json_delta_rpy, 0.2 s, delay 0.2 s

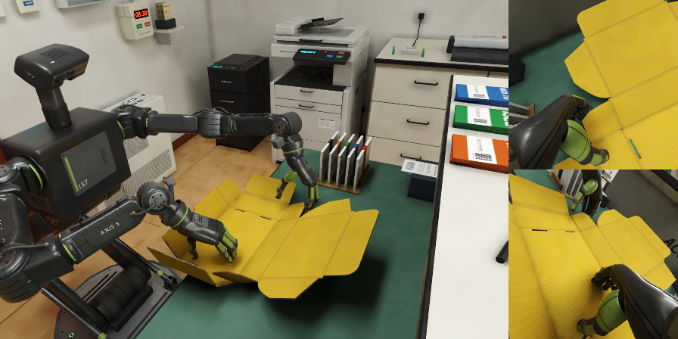R 553 -68 817, 1 1 -100, 86 51 1, 72, tips 15 3 124, 21 90 125, 4 90 125, -13 90 122, -28 92 108. L 673 180 841, -29 -27 -92, -96 2 29, 71, tips 15 -4 125, 21 -90 125, 4 -90 125, -13 -90 122, -28 -92 108. Base. Camera 966 -601 1460, -40 76 -52, 90 44 -5

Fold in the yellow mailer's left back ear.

{"right": {"grip": 0.76}}
